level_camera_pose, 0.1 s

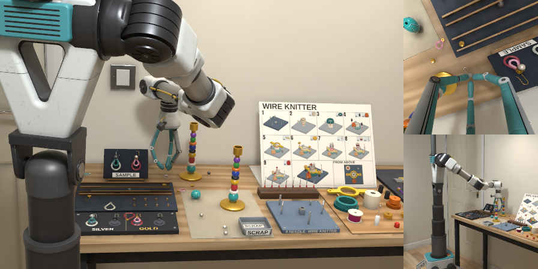R -78 681 1579, 0 100 0, -72 0 69, 11, tips 0 -12 199, 10 6 199, -10 6 199. Base. Camera 720, 2 33 94, 100 -7 0
R480670645500600500428500569011t500500500i500500500m500500500 B500500500

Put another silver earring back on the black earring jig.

R481671645t500499500
